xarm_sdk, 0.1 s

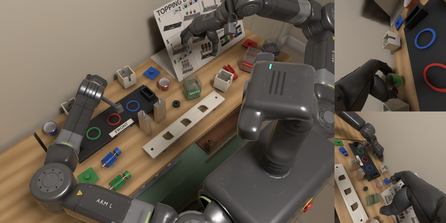R 435 -179 270, 0 0 -100, 86 51 0, 76, tips 15 0 125, 24 89 126, 6 93 125, -10 40 67, -21 39 60. L 664 129 58, 42 26 -87, -53 85 0, 40, tips 15 -18 124, 24 -73 125, 6 -72 125, -10 -40 59, -21 -39 54. Base. Camera -15 331 905, 43 -36 -83, -65 -76 -1
right.set_servo_cartesian([435.1, -179.1, 270.1, -179.9, 0.1, 120.6])
right.set_gripper_position(674)
right.move_thumb(15.2, 0.1, 124.6)
right.move_index(23.6, 89.2, 125.6)
right.move_middle(6.0, 93.2, 125.3)
right.move_ring(-10.0, 40.1, 66.6)
right.move_little(-21.1, 38.7, 59.5)
left.set_servo_cartesian([664.2, 128.6, 58.1, 179.9, 29.8, -148.1])
left.set_gripper_position(351)
left.move_thumb(15.4, -18.1, 124.0)
left.move_index(24.0, -73.1, 125.4)
left.move_middle(6.1, -72.3, 125.4)
left.move_ring(-9.6, -40.0, 59.3)
left.move_little(-21.0, -39.5, 54.0)
base.move(0.0, 0.0, 0.0)

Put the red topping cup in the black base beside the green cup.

right.set_servo_cartesian([469.5, -165.6, 233.3, -180.0, 0.0, 124.7])
right.set_gripper_position(612)
right.move_thumb(15.2, 5.2, 124.5)
right.move_index(23.6, 88.6, 125.6)
right.move_middle(6.0, 89.0, 125.3)
right.move_ring(-10.2, 40.5, 66.3)
right.move_little(-20.8, 38.7, 59.5)
left.set_servo_cartesian([621.8, 115.9, 77.8, 179.9, 29.8, -148.0])
left.set_gripper_position(222)
left.move_thumb(15.4, -29.1, 123.0)
left.move_index(23.1, -67.2, 124.4)
left.move_middle(6.3, -68.1, 123.8)
left.move_ring(-9.7, -40.6, 57.5)
left.move_little(-20.8, -39.5, 52.4)
base.move(0.0, -0.1, 0.0)
